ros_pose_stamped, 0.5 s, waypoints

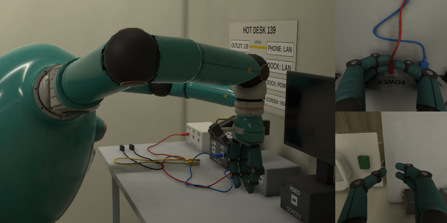R 416 -418 154, -1 0 -100, -2 100 0, 19, tips 0 -18 145, 12 17 147, -12 17 147. L 598 -24 38, -4 1 -100, 2 100 1, 3, tips 0 12 129, 12 -8 130, -12 -10 130. Base. Camera -21 -1316 471, 28 95 -17, 96 -28 0
right_pose: {position: {x: 0.4160, y: -0.4180, z: 0.1544}, orientation: {x: 0.008, y: -1.000, z: -0.002, w: 0.005}}
right_gripper: {position: 0.0186}
right_thumb: {thumb_x: 0.0000, thumb_y: -0.0185, thumb_z: 0.1454}
right_index: {index_x: 0.0115, index_y: 0.0174, index_z: 0.1466}
right_middle: {middle_x: -0.0115, middle_y: 0.0171, middle_z: 0.1468}
left_pose: {position: {x: 0.5983, y: -0.0238, z: 0.0383}, orientation: {x: -0.012, y: -1.000, z: -0.003, w: 0.019}}
left_gripper: {position: 0.0032}
left_thumb: {thumb_x: 0.0000, thumb_y: 0.0116, thumb_z: 0.1286}
left_index: {index_x: 0.0115, index_y: -0.0075, index_z: 0.1299}
left_middle: {middle_x: -0.0115, middle_y: -0.0100, middle_z: 0.1304}
base: {forward: 0.0000, left: 0.0000, turn_left: 0.000}

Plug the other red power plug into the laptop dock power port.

right_pose: {position: {x: 0.4163, y: -0.4181, z: 0.1542}, orientation: {x: 0.008, y: -1.000, z: -0.002, w: 0.006}}
right_gripper: {position: 0.0191}
right_thumb: {thumb_x: 0.0000, thumb_y: -0.0189, thumb_z: 0.1455}
right_index: {index_x: 0.0115, index_y: 0.0176, index_z: 0.1470}
right_middle: {middle_x: -0.0115, middle_y: 0.0174, middle_z: 0.1469}
left_pose: {position: {x: 0.5900, y: -0.0227, z: 0.0534}, orientation: {x: -0.014, y: -1.000, z: -0.004, w: 0.019}}
left_gripper: {position: 0.0195}
left_thumb: {thumb_x: 0.0000, thumb_y: 0.0194, thumb_z: 0.1295}
left_index: {index_x: 0.0115, index_y: -0.0185, index_z: 0.1305}
left_middle: {middle_x: -0.0115, middle_y: -0.0182, middle_z: 0.1304}
base: {forward: -0.0001, left: 0.0000, turn_left: 0.000}
